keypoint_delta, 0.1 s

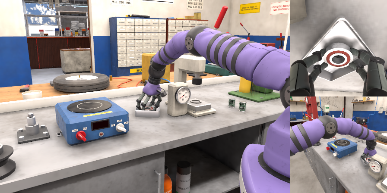R 12 367 1137, -20 96 21, -73 0 -68, 55, tips 19 -36 146, 18 35 146, -18 34 146, -18 -36 146. Camera 391, 0 26 97, 100 0 0

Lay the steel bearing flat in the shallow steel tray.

R500500499490501491510501510t500502500i500496500m500496500r500505500
